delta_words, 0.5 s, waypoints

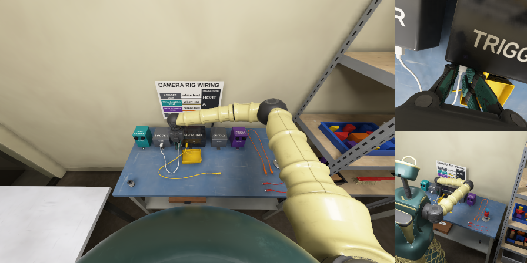R -130 721 567, 0 100 0, 100 0 -1, 17. Base. Camera 781, 0 72 70, 100 0 0

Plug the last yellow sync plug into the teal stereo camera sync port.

R right 1 up 3 near 3 tipaway 0 open 23 B500500500
